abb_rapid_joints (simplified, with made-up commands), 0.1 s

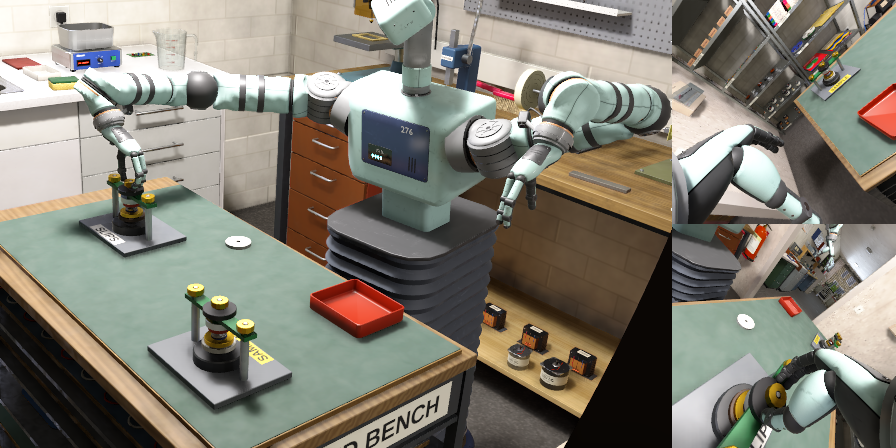R joints 77 66 -51 57 156 -113 -40, 564 -347 138, 0 0 -100, 4 100 0, 35, tips 13 16 104, 20 63 105, 5 63 105. L joints 71 126 -49 111 134 -74 33, 397 460 281, 0 0 -100, -100 0 0, 81, tips 13 10 103, 18 -89 104, 3 -90 105. Torso joints 240. Camera 1547 996 767, -72 -57 -40, -64 76 7
T_ROB_R: MoveAbsJ [76.6,66.1,-51.3,57.1,156.5,-112.8,-40.1], v10, fine, tool0;
T_ROB_R: g_MoveTo 34.8;
T_ROB_R: Set_thumb [12.8,15.6,104.3];
T_ROB_R: Set_index [19.9,62.7,105.1];
T_ROB_R: Set_middle [5.0,63.3,105.2];
T_ROB_L: MoveAbsJ [71.2,126.4,-49.3,110.9,133.7,-73.8,33.2], v10, fine, tool0;
T_ROB_L: g_MoveTo 80.6;
T_ROB_L: Set_thumb [12.7,10.3,103.3];
T_ROB_L: Set_index [17.8,-89.1,104.2];
T_ROB_L: Set_middle [3.5,-89.6,105.2];
Set_torso [240.3];

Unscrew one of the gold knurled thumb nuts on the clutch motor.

T_ROB_R: MoveAbsJ [73.1,71.2,-50.1,66.6,149.0,-98.8,-32.6], v400, fine, tool0;
T_ROB_R: g_MoveTo 35.3;
T_ROB_R: Set_thumb [12.9,15.4,104.3];
T_ROB_R: Set_index [19.8,62.3,105.1];
T_ROB_R: Set_middle [5.0,63.4,105.2];
T_ROB_L: MoveAbsJ [71.2,126.6,-49.3,110.9,133.8,-73.8,33.1], v10, fine, tool0;
